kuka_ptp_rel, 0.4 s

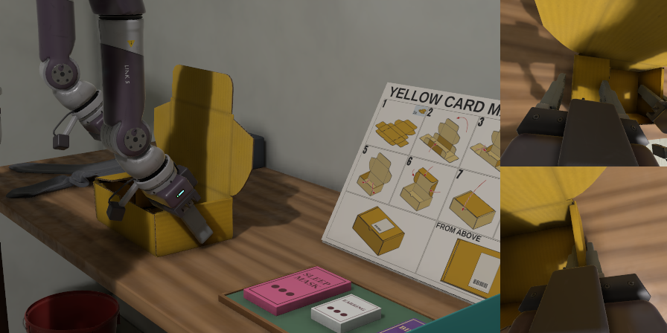R joints -23 54 39 88 25 -35 -2, 478 -68 27, 56 -2 -83, 0 -100 3, 14. L joints -1 36 44 101 -13 -37 11, 476 155 104, 57 -14 -81, -8 -99 11, 66. Torso joints 808. Base. Camera -161 -1139 475, 55 79 -26, 82 -57 -1

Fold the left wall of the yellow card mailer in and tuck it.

R: PTP_REL {A1 0.05, A2 -0.02, A3 0.04, A4 0.01, A5 -0.09, A6 -0.04, A7 0.06}
R: GRIP(11.5)
L: PTP_REL {A1 5.72, A2 4.46, A3 -1.63, A4 -2.52, A5 -15.27, A6 -1.83, A7 7.43}
L: GRIP(78.0)
